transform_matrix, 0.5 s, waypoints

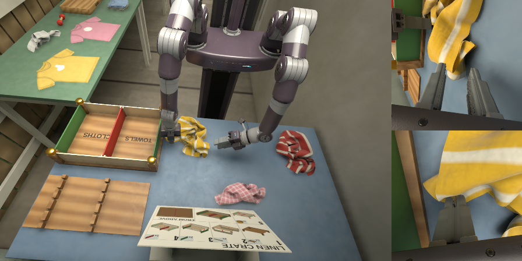R 400 -261 820, 0 0 -100, -15 99 0, 3. L 430 -24 871, 0 -82 -58, 0 58 -82, 31. Base. Camera 877 -158 1644, -56 2 -83, -6 100 6
right matrix: -0.988 -0.152 -0.001 0.400 -0.152 0.988 -0.005 -0.261 0.002 -0.005 -1.000 0.820; gripper: 0.003
left matrix: -1.000 0.000 -0.004 0.430 0.003 0.577 -0.817 -0.024 0.002 -0.817 -0.577 0.871; gripper: 0.031
base: 0.000 0.000 0.000

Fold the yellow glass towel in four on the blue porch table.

right matrix: -0.988 -0.152 -0.007 0.404 -0.152 0.988 0.001 -0.255 0.007 0.002 -1.000 0.854; gripper: 0.006
left matrix: -1.000 0.000 -0.003 0.429 0.003 0.576 -0.817 -0.024 0.002 -0.817 -0.576 0.871
